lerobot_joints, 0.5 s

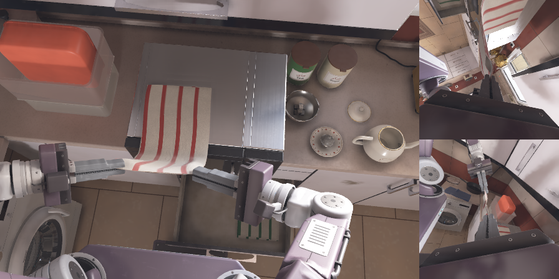R joints 35 -6 137 63 88 5, 316 -72 1432, 28 88 -37, 79 0 61, 2. L joints 38 -6 137 61 88 3, 317 100 1426, 31 -87 -38, 79 1 62, 3. Torso joints 914. Camera 158 -109 2122, 32 4 -95, 10 -99 0
{"right_j1.pos": 34.6, "right_j2.pos": -6.3, "right_j3.pos": 137.3, "right_j4.pos": 63.0, "right_j5.pos": 87.8, "right_j6.pos": 4.9, "right_grip.pos": 2, "left_j1.pos": 38.4, "left_j2.pos": -5.7, "left_j3.pos": 137.1, "left_j4.pos": 61.3, "left_j5.pos": 88.1, "left_j6.pos": 3.3, "left_grip.pos": 3, "t1.pos": 913.6}

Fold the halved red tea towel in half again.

{"right_j1.pos": 27.3, "right_j2.pos": 3.9, "right_j3.pos": 133.5, "right_j4.pos": 67.2, "right_j5.pos": 77.4, "right_j6.pos": 21.4, "right_grip.pos": 0, "left_j1.pos": 32.2, "left_j2.pos": 3.6, "left_j3.pos": 133.6, "left_j4.pos": 64.1, "left_j5.pos": 79.8, "left_j6.pos": 20.0, "left_grip.pos": 0, "t1.pos": 913.7}
